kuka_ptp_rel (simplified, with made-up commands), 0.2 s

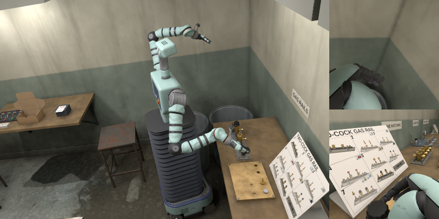R joints -25 35 14 123 13 -71 139, 337 -524 125, 77 -1 -63, -2 -100 0, 18, tips 13 17 104, 13 59 106, 5 37 53. L joints 8 145 25 111 -82 65 -59, 425 237 598, 65 -54 -53, -41 -84 36, 81, tips 13 10 103, 18 -89 104, 3 -89 105. Torso joints 376. Base. Camera -292 -1665 1287, 12 84 -53, 96 -24 -16

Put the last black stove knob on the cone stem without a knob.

R: PTP_REL {A1 1.67, A2 -1.29, A3 -3.74, A4 4.84, A5 0.23, A6 -4.02, A7 -1.44}
R: GRIP(2.9)
